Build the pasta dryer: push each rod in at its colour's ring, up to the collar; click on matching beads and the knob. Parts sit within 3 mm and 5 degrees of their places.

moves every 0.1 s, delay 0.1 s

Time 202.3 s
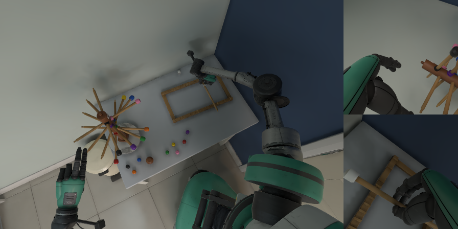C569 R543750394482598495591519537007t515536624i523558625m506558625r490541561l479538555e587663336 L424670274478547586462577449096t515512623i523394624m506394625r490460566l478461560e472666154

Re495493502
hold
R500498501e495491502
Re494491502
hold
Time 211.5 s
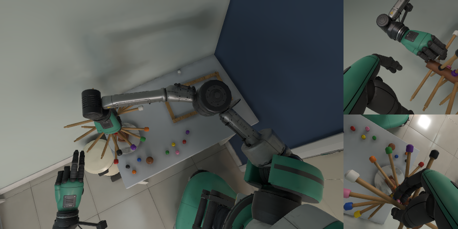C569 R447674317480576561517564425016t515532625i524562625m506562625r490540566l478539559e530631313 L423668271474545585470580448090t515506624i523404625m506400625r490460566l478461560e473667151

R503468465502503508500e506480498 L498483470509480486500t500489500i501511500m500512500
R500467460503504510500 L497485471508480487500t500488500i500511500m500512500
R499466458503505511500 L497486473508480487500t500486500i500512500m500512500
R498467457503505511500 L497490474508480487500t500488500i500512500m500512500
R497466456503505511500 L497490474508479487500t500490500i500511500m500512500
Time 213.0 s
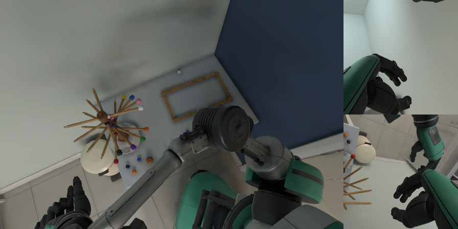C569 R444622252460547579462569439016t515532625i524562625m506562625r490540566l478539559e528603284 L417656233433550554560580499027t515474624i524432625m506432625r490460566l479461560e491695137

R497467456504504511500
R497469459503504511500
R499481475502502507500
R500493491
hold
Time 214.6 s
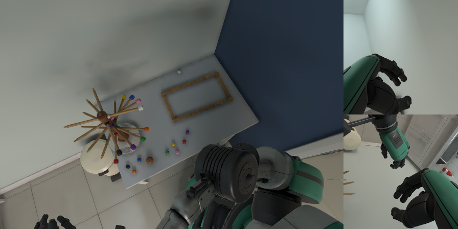C569 R442608234459537583447565445016t515532625i524562625m506562625r490540566l478539559e528599261 L417656233433550554559580499028t515474624i524432625m506432625r490460566l479461560e491695137

B500500487
B500500480
B500500472
B500500465
B500500459
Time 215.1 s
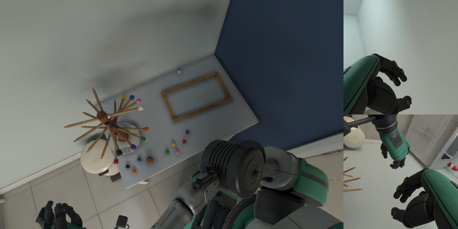C569 R444608242465537586443565449016t515532625i524562625m506562625r490540566l478539559e531599264 L419656243437550559559580495028t515474624i524432625m506432625r490460566l479461560e487695141

B500500453
B500500447
B500500441
B500500436
B501500432
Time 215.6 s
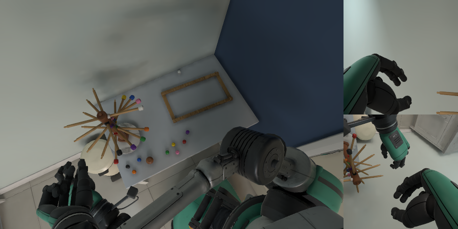C569 R452608266482537591435565461016t515532625i524562625m506562625r490540566l478539559e541599270 L428656271449550570557580484028t515474624i524432625m506432625r490460566l479461560e476695157

L501499500 B501501428
B500501424
B500500420
B500500418
B500500416
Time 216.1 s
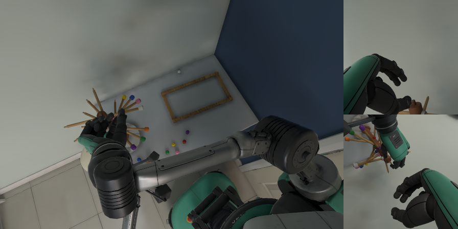C569 R472608295508537593426565480016t515532625i524562625m506562625r490540566l478539559e558599275 L450656308470550581550580469028t515474624i524432625m506432625r490460566l479461560e465695184

B500500414
B501500413
B500500413
B500500414
B500500415
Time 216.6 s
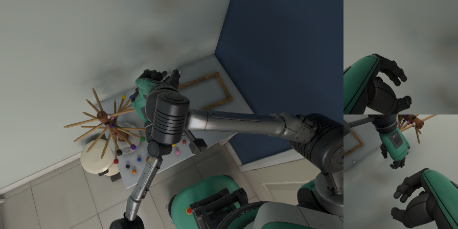C569 R504608322536537586424565504016t515532625i524562625m506562625r490540566l478539559e579599275 L486656340497551586538580454028t515474624i524432625m506432625r490460566l479461560e462695218

B501501416
B500500418
B500500421
B500500425
B500501428
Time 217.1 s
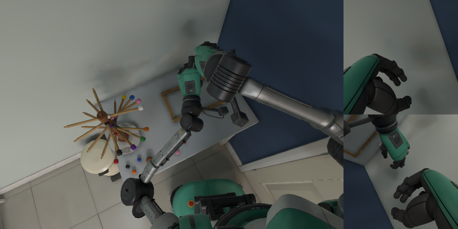C569 R540608336560537571429565527016t515532625i524562625m506562625r490540566l478539559e598599269 L529656359523550583523580445028t515474624i524432625m506432625r490460566l479461560e469695250

B500500432
B501500437
B501500443
B500500448
B500500454
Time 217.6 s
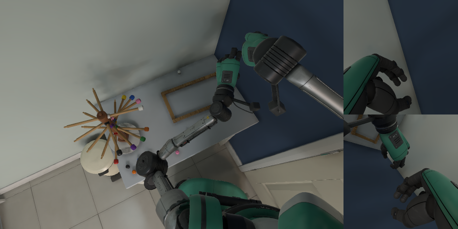C569 R570608339575537555437565543016t515532625i524562625m506562625r490540566l478539559e611599261 L565656364542550576509580441028t515474624i524432625m506432625r490460566l479461560e482695273

B500500461
B500500468
B500500474
B500500481
B500500488
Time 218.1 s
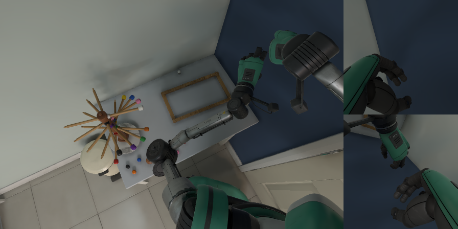C569 R586608338581537545443565550016t515532625i524562625m506562625r490540566l478539559e617599254 L584656363551550570502580441028t515474624i524432625m506432625r490460566l479461560e491695284

hold
hold
hold
R500502500 L500502500e503505499
R501507501e501508503 L501507500e510518496
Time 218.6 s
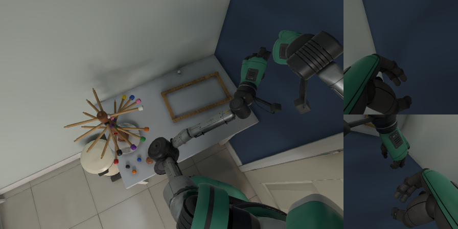C569 R588608338582537544444565551016t515532625i524562625m506562625r490540566l478539559e618599253 L586656363552550569501580441028t515474624i524432625m506432625r490460566l479461560e493695286

R501514501e503515505 L501515501e515531494
R501521502e504521506 L501522501e517538493
R501526502499500500500e506524507 L500526501e517541492
R501527501e506524507 L500526501500500500500e515539493
R501523500e505522506 L500523500e512534496
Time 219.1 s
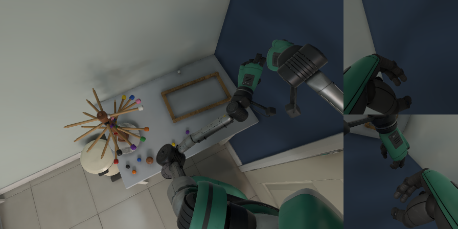C569 R588619339582537544443565550016t515532625i524562625m506562625r490540566l478539559e620608256 L586667363552551569501580440028t515474624i524432625m506432625r490460566l479461560e499710282

R500520500e504521505 L500521500e511531499
R499521500e504522506 L500522500e511531498
R500520500e504522506 L500520500e511530500
R500520500e504522506 L500520500500500500500e511530500
R500520499e504522506 L500520500e511530501
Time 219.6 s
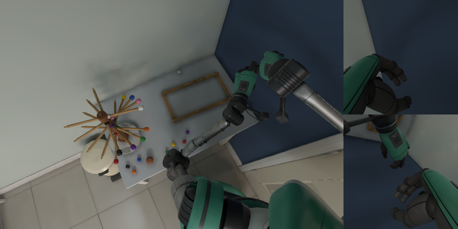C569 R588630339582537544443565550016t515532625i524562625m506562625r490540566l478539559e623620259 L586679364552551569501580440028t515474624i524432625m506432625r490460566l479461560e505728281

R500521499e505523507 L500521499e511531500
R500520499e504523507 L501520499e512531500
R500519499e504522506 L500518499e514531500
R500515498e502521506 L500514499e515530502
R499510497501500500500e500520505 L500510498e516526504
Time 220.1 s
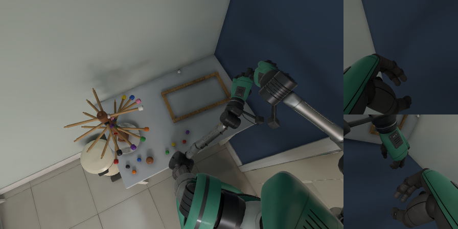C569 R588641339582537544443565550016t515532625i524562625m506562625r490540566l478539559e625632262 L586690363552551569501580440028t515474624i524432625m506432625r490460566l479461560e511744281

R499503497e499511502 L499502498501500500500e514516502
Re499503500
hold
hold
hold
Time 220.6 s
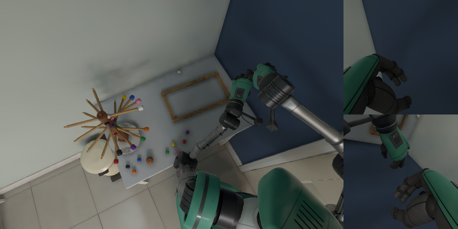C569 R588642338582537544443565551016t515532625i524562625m506562625r490540566l478539559e625637263 L586690363552550569501581441028t515474624i524432625m506432625r490460566l479461560e517751282

R499499503500500502500 L494509518492493500500
R498496505500499505500e498498499 L487516535484487500500e511488518
R498497504e499498498 L481520541481484500500e507484523
L477522539483483499500e508486518
L473524536484482498500e507489515
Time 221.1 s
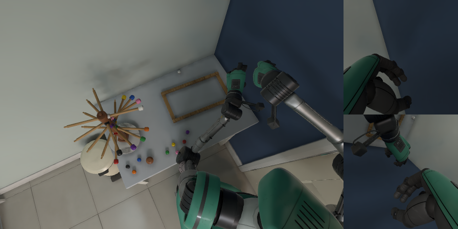C569 R587641339580540545440562551016t515532625i524562625m506562625r490540566l478539559e625636263 L580698376540565565512566426028t515474624i524432625m506432625r490460566l479461560e520747288

L471524533485481498500e500487515
L468525530486481498500e499489513
L466525528487481497500e503492509
L465526525488482496500e505494507
L464525523489482496500
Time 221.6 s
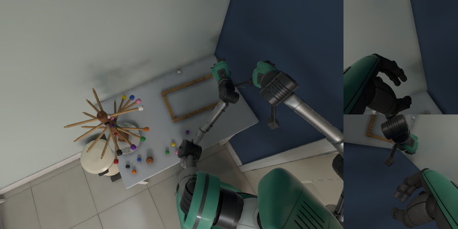C569 R587641339580540545440562550016t515532625i524562625m506562625r490540566l478539559e625636263 L563712392524579556542544420028t515474624i524432625m506432625r490460566l479461560e521742294

L463527521490482497500
L462527520491482497500
L461527519491483497500
L461527518491484497500
L461527516491484498500
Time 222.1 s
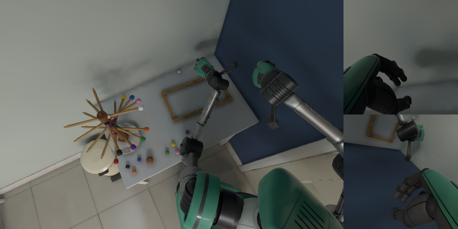C569 R587641339580540545440562551016t515532625i524562625m506562625r490540566l478539559e625636263 L543726403513588547568527431028t515474624i524432625m506432625r490460566l479461560e523738298

L461528515491485498500
L461528515492486499500
L461528514492486500500
L462529514491487501500
L465529513492489501500
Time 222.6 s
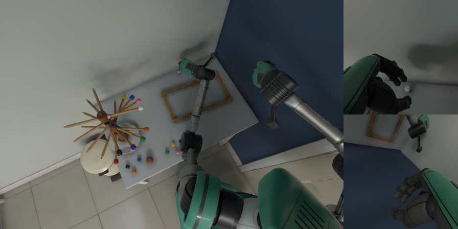C569 R587641339580540545440562550016t515532625i524562625m506562625r490540566l478539559e625636263 L522742411504594534584515448028t515474624i524432625m506432625r490460566l479461560e522733303

L476526510495493501500
L489522507498496501500
L497513504
hold
hold
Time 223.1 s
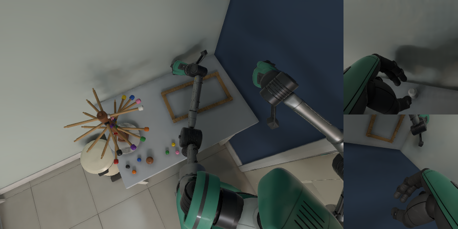C569 R587642339580540545440562550016t515532625i524562625m506562625r490540566l478539559e625636263 L513753415500596527589513455027t515474624i524432625m506432625r490460566l479461560e522726307

hold
hold
hold
L501500500
R501500499 L502500500
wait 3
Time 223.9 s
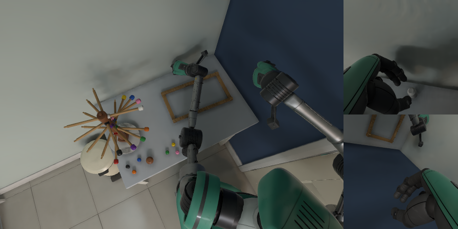C569 R587642339580540545440562551016t515532625i524562625m506562625r490540566l478539559e625636263 L514753415500596528589513455027t515474624i524432625m506432625r490460566l479461560e522726307

L498510503
L497520506500501500500
L497524507
L499521507
L500513504
